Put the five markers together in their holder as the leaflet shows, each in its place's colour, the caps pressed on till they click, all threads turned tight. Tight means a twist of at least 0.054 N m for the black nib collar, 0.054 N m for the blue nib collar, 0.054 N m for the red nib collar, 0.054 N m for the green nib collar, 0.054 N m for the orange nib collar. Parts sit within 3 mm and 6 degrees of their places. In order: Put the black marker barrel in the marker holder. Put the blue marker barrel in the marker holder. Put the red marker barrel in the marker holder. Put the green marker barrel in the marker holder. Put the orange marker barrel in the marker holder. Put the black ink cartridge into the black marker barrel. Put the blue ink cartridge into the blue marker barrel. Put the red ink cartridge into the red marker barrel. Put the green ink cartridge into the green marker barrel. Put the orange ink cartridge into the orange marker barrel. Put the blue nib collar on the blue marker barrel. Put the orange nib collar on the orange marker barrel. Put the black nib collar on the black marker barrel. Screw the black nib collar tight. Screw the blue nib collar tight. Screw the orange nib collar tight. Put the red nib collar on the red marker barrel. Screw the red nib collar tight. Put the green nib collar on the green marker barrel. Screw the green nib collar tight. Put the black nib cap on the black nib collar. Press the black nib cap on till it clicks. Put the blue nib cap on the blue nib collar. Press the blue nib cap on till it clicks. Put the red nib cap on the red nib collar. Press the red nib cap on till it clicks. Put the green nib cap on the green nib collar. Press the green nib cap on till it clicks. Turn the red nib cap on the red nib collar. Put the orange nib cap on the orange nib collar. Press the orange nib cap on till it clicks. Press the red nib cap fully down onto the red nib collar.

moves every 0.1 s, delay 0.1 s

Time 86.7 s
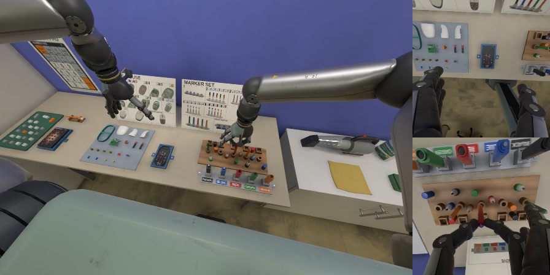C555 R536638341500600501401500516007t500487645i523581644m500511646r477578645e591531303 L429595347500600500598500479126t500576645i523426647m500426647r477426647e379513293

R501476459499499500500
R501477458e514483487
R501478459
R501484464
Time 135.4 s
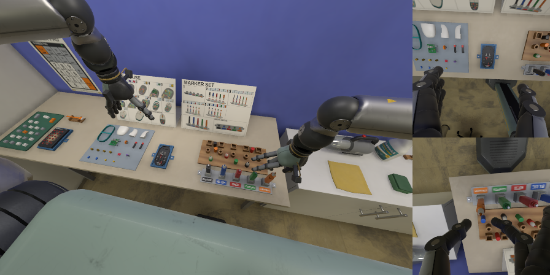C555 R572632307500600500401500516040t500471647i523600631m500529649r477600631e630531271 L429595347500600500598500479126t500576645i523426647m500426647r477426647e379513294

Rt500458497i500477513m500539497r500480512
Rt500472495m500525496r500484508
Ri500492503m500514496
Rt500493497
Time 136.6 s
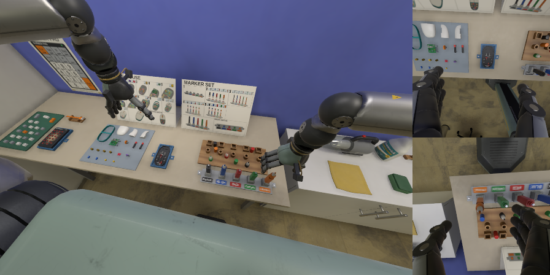C555 R572629307500600500401500513104t500438645i523560647m500559647r477560647e630530271 L429595347500600500598500479126t500576645i523426647m500426647r477426647e379513294

R495500506500493500500t500506500i500489500m500489500r500489500
R494502506500492500500t500507500i500488500m500489500r500489500
R494503507500491500500t500508499i500489500m500489500r500489500
R494504508501491500500t500508499i500488500m500489500r500489500
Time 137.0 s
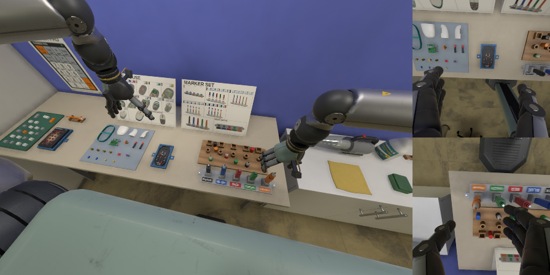C555 R569629310500600500400500503083t500445646i523546647m500546647r477547647e628530274 L429595347500600500598500479126t500576645i523426647m500426647r477426647e379513294

R492506508501489500500t500509500i500488500m500489500r500489500
R492508509500488500500t500509500i500488500m500488500r500489500
R492509509500488500500t500510500i500488500m500488500r500488500
R492510510500489500500t500510500i500489500m500493500r500488500
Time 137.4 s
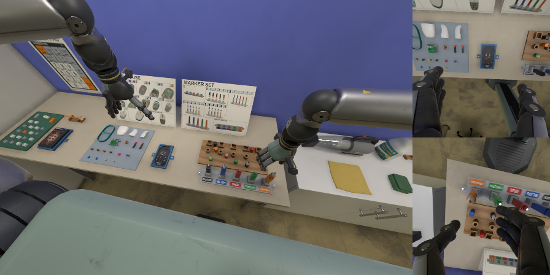C555 R566633314500600500401500486060t500454645i523532647m500532647r477534647e624531279 L429595347500600500598500479126t500576645i523426647m500426647r477426647e379513294

R492510509500489501500t500510500i500495500m500495500r500494500
R492510509500488501500t500511500i500496500m500496500r500495500e489502512
R492510510501488500500t500512500
R491510510501488500500t500502500i500499500
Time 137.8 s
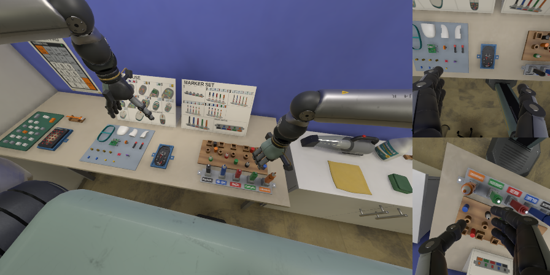C555 R562637319500600500405500469042t500466645i523524647m500525647r477525647e620532284 L429595347500600500598500479126t500576645i523426647m500426647r477426647e379513294

R492511509500488500500t500504499i500497499m500497499r500497499
R492512509500489500500i500499500m500499500r500500499
R492513509500489500500t500506500i500501500
R493514509501489500500i500501500r500501500
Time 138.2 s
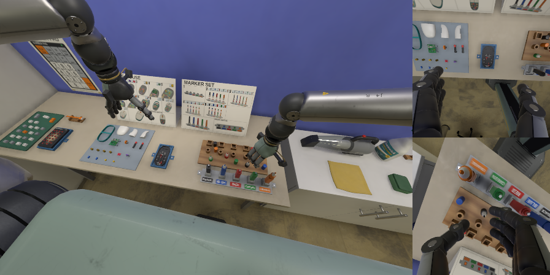C555 R558642323500600500412500453035t500470645i523523646m500523647r477522646e615534289 L429595347500600500598500479126t500576645i523426647m500426647r477426647e379513293

R493514509501490500500t500501500i500499500m500499500
R494513507500491500500t500501500i500501500m500501500r500501501
R496512505500493500500t500502500i500501500
R497511503501495500500t500502500i500501500m500501500
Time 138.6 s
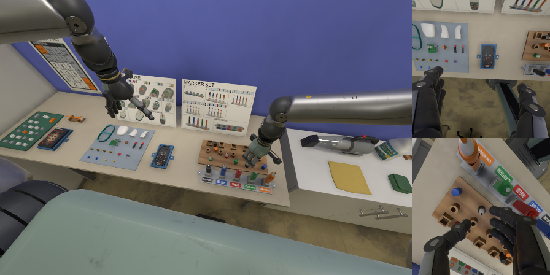C555 R555649328500600500420500440032t500473645i523524646m500524647r477524647e610539294 L429595347500600500598500479126t500576645i523426647m500426647r477426647e379513293

R498511502501496500500
R499510502500497500500
R499508501500498500500
R499507500500498501500
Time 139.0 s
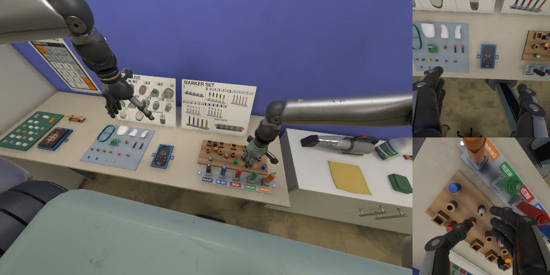C555 R554653329500600500423500436031t500475645i523524646m500524647r477524647e608541296 L429595347500600500598500479126t500576645i523426647m500426647r477426647e379513293

R499505499
R500503499
R500503499
R501503499
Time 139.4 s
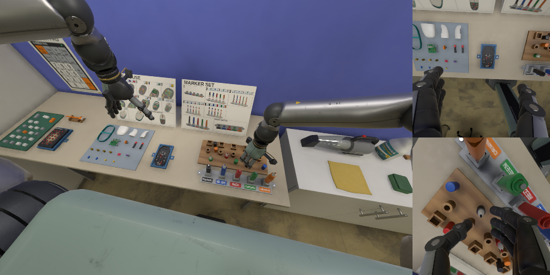C555 R554656329500600500424500435031t500475645i523524646m500524647r477524647e608543296 L429595347500600500598500479126t500576645i523426647m500426647r477426647e379513293

hold
R501500499
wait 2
R501504500
R501510502500500499500e493505505
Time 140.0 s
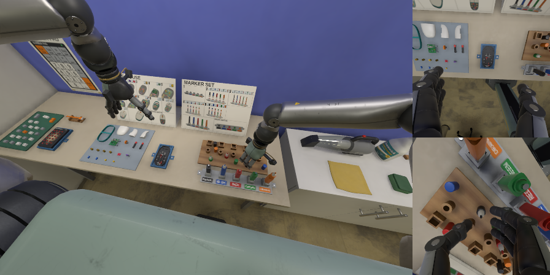C555 R554657329499600500424500435031t500475645i523524646m500524647r477524647e608543296 L429595347500600500598500479126t500576645i523426647m500426647r477426647e379513293

R501516501e492507506
R500519500
R500520500
R501519498
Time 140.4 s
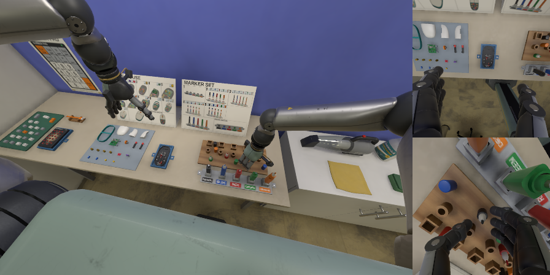C555 R554664330500600500424500435031t500475645i523524646m500524647r477524647e605547298 L429595347500600500598500479126t500576645i523426647m500426647r477426647e379513293

R501514499
R501509499
R501503499
hold
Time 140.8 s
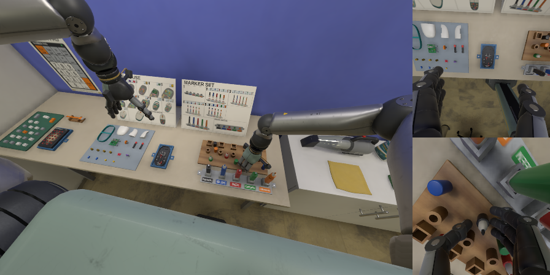C555 R554670330500600500424500435031t500475645i523524646m500524647r477524647e604551299 L429595347500600500598500479126t500576645i523426647m500426647r477426647e379513293

hold
Rt500502500i500499500m500497500r500497500
Rt500505500i500495500m500494499r500494499
Rt500505500i500492500m500494500r500494500
Rt500505500i500495500m500494500r500494500
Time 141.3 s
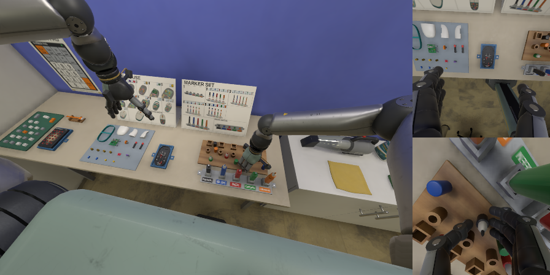C555 R554670330500600500424500435024t500478645i523520647m500519647r477520647e604551299 L429595347500600500598500479126t500576645i523426647m500426647r477426647e379513293

Rt500505500i500495500m500495500r500495500
Rt500503500i500499500m500499500r500499500
Rt500504499i500499500m500498499r500499499
Rt500507497i500497499m500495498r500497499
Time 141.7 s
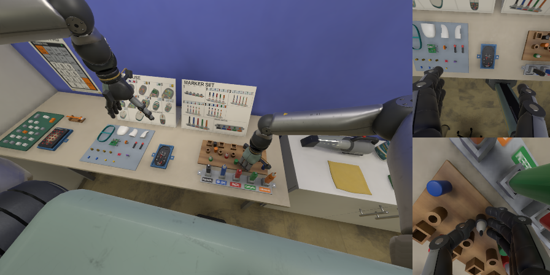C555 R554670330500600500424500435020t500481645i523516646m500518647r477516647e604551299 L429595347500600500598500479126t500576645i523426647m500426647r477426647e379513293

Rt500510496i500496498m500493497r500495498
hold
Ri500497499m500490497r500496499
hold
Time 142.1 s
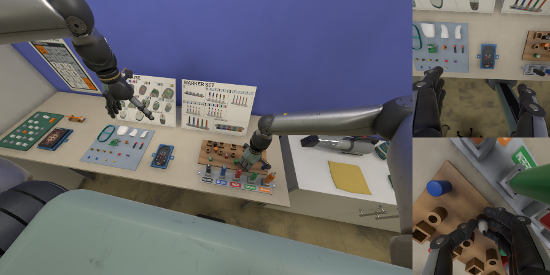C555 R554670330500600500424500435018t500484644i523513645m500519647r477512645e604551299 L429595347500600500598500479126t500576645i523426647m500426647r477426647e379513293

Rr500499500
R501498499i500499500m500489497
R500493499
R499485499
R494477500500497501500
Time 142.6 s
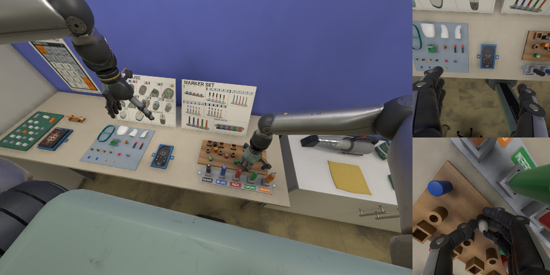C555 R554669330500600500424500435017t500484644i523511645m500519647r477510645e604551299 L429595347500600500598500479126t500576645i523426647m500426647r477426647e379513293

R486472501500494501500
R473473503500489500500
R462476504500485499500e471484515
R456479506500482500500e462485517
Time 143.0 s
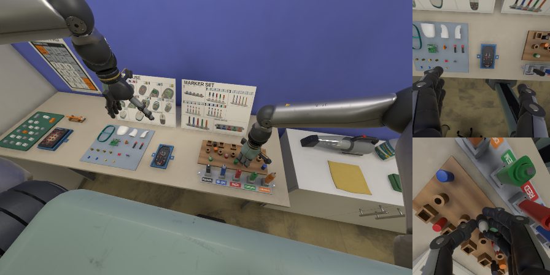C555 R545657331500600500432500426017t500484644i523511645m500519647r477510645e598543302 L429595347500600500598500479126t500576645i523426647m500426647r477426647e379513294

R454480507500482500500t500506498m500488496
R455481507500482500500
R457482505500482500500
R457481498500482500500
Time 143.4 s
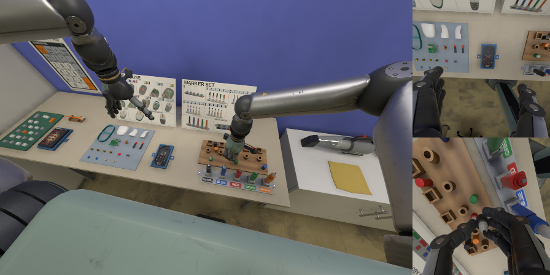C555 R528650333500600500451500413017t500484644i523511645m500519647r477510645e586539306 L429595347500600500598500479126t500576645i523426647m500426647r477426647e380513293

R459481488500482500500
R462482476500482501500
R468484469501484501500e478488501
R476490470501487500500e481489500
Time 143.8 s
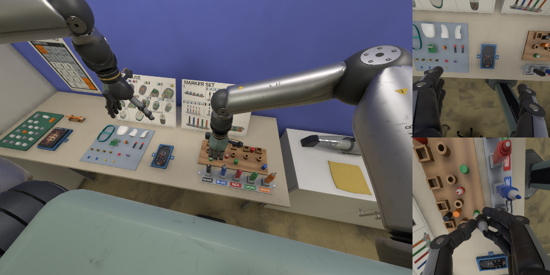C555 R510642329500600500477500403017t500484644i523511645m500519647r477510645e573534309 L429595347500600500598500479126t500576645i523426647m500426647r477426647e380513293

R482495475500490500500
R489501483499494500500
R495504492
R499504497500499500500
